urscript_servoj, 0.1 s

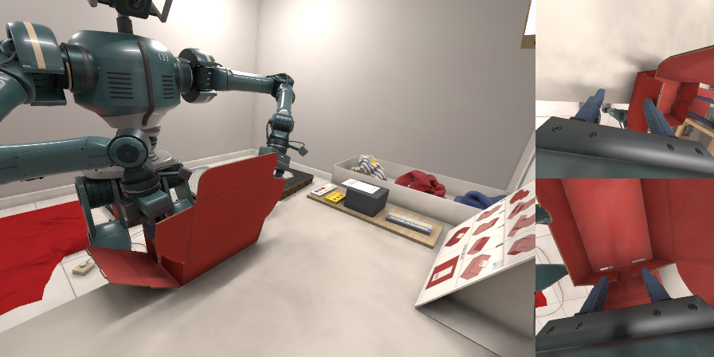R joints 52 38 -66 108 -116 90 -30, 419 -121 885, 3 14 -99, 100 3 4, 58. L joints 87 66 -109 115 -91 45 -129, 427 211 913, 19 -42 -89, 4 -90 43, 68. Torso joints 438. Base. Camera 889 -302 1223, -63 69 -37, 72 69 7
servoj([0.9090, 0.6605, -1.1520, 1.8837, -2.0278, 1.5624, -0.5230]) # right
rq_move(121) # right
servoj([1.5240, 1.1463, -1.9089, 2.0002, -1.5914, 0.7768, -2.2591]) # left
rq_move(98) # left
set_torso([0.438])
set_base([0.000, 0.000, 0.0000])

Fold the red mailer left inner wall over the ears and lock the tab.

servoj([0.9023, 0.6478, -1.1593, 1.8506, -2.0067, 1.5649, -0.5432]) # right
rq_move(148) # right
servoj([1.5236, 1.1460, -1.9080, 1.9974, -1.5870, 0.7766, -2.2634]) # left
